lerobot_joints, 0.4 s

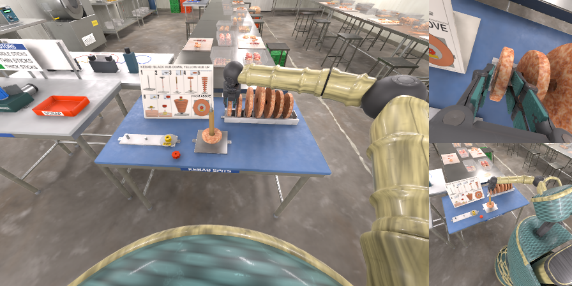R joints 99 25 79 91 73 71 67, 899 6 828, 46 2 -89, 5 -100 0, 33. Torso joints 467. Base. Head 6 47. Camera 130 8 1316, 68 7 -73, 11 -99 0
{"j1.pos": 99.4, "j2.pos": 25.2, "j3.pos": 78.8, "j4.pos": 90.6, "j5.pos": 72.9, "j6.pos": 70.8, "j7.pos": 67.3, "grip.pos": 29, "t1.pos": 467.4, "forward.pos": 0.0, "left.pos": 0.0, "turn_left.pos": 0.0, "pan.pos": 6.2, "tilt.pos": 46.8}

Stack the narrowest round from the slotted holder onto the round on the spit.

{"j1.pos": 99.4, "j2.pos": 25.4, "j3.pos": 78.6, "j4.pos": 90.8, "j5.pos": 72.3, "j6.pos": 70.4, "j7.pos": 67.6, "grip.pos": 0, "t1.pos": 466.9, "forward.pos": 0.0, "left.pos": 0.0, "turn_left.pos": 0.0, "pan.pos": 6.2, "tilt.pos": 46.8}
